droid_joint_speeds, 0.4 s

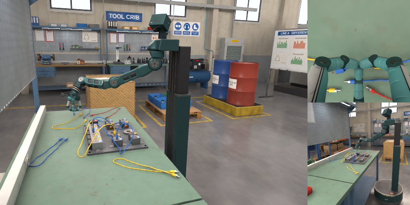R joints 24 58 39 36 -72 117, 677 -197 897, 8 -1 -100, -82 -57 -6, 3, tips 0 -9 138, 9 5 138, -8 5 138. Torso joints 646. Base. Camera 682 1664 1414, -33 -91 -24, -94 33 2

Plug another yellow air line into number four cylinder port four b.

[-0.04, -0.01, -0.34, 0.01, 0.87, 0.11, 1.00, 0.000, 0.000, 0.000, 0.000, 0.000, 0.000, 0.000, 0.000, 0.000, 0.000, 0.000, 0.000, 0.000]
